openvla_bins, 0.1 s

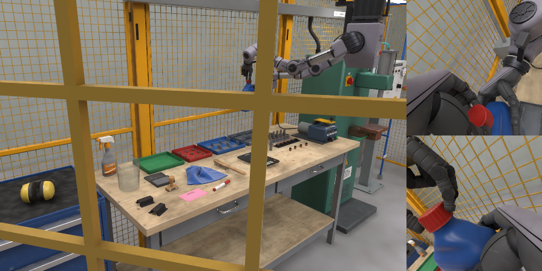R 331 -314 2285, -52 57 -63, -83 -18 52, 51, tips 15 13 124, 23 79 125, 5 79 125, -14 79 121, -34 77 109. L 329 -398 2253, -1 95 30, -4 30 -95, 30, tips 21 -24 124, 23 -70 125, 5 -68 125, -12 -42 56, -28 -40 51. Base. Camera 731, 1 -95 -30

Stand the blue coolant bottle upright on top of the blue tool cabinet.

128 128 128 128 128 128 96 128 127 128 128 129 128 128 128 128 128 128 128 128 128 128 128 128 128 128 128 129 40 128 136 133 128 124 130 128 124 130 128 128 128 128 128 128 128 128 128
